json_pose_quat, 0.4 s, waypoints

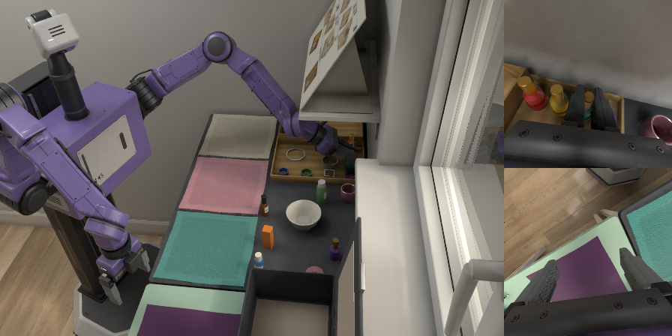R 427 -284 889, 0 0 -100, 0 100 0, 94. L 708 450 832, 75 36 -56, 43 -90 0, 15. Base. Camera 1075 -710 1829, -41 63 -66, 87 49 -7
{"right": {"position": [0.427, -0.284, 0.889], "rotation": [0.000, 0.000, 1.000, 0.000], "gripper": 0.094}, "left": {"position": [0.708, 0.450, 0.832], "rotation": [0.103, -0.861, -0.195, -0.459], "gripper": 0.015}, "base": [0.000, 0.000, 0.000]}

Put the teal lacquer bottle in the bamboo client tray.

{"left": {"position": [0.708, 0.450, 0.831], "rotation": [0.103, -0.860, -0.195, -0.459], "gripper": 0.026}, "base": [0.000, 0.000, 0.001]}
